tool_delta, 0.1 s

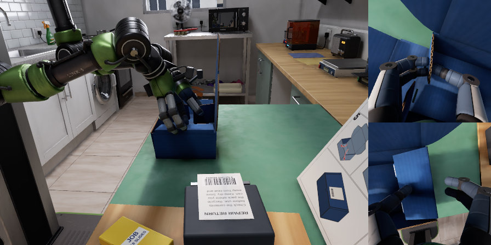R -15 263 606, 38 90 -21, -17 -16 -97, 62, tips 0 -43 136, 12 36 136, -12 36 136. L 46 314 814, 56 82 8, 15 0 -99, 0, tips 0 7 128, 12 -7 130, -12 -7 130. Base. Camera 351, -2 38 92, 100 5 0

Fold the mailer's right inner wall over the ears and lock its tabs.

R498500506506511501498t500503500i500500500m500500500 L497500503500499500500t500489494i500511495m500517485 B500500500
